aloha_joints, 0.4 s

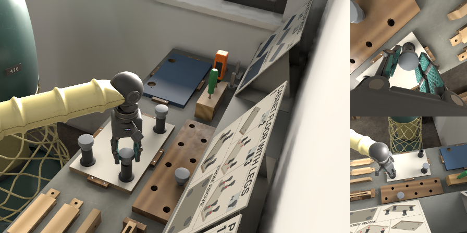R joints 100 28 86 97 98 89 -72, 749 -2 121, 1 0 -100, -64 -77 0, 45. Torso joints 548. Camera 1275 -551 894, -43 64 -63, 79 61 9
[1.740, 0.493, 1.498, 1.698, 1.713, 1.559, -1.255, 0.40, 0.548]

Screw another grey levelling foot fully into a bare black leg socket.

[1.762, 0.493, 1.466, 1.699, 1.734, 1.529, -0.450, 0.32, 0.548]
